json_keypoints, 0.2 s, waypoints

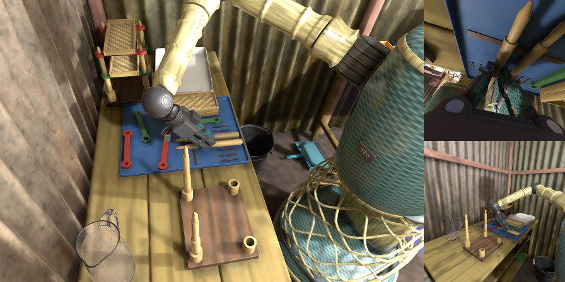R 538 -299 49, -60 14 -79, -22 -98 0, 14. Camera 792 303 766, -28 -61 -74, -93 38 4
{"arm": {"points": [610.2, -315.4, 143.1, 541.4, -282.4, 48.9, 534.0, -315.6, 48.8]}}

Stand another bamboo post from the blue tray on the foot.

{"arm": {"points": [611.5, -301.1, 181.2, 544.4, -276.1, 84.4, 539.9, -295.9, 84.5]}}
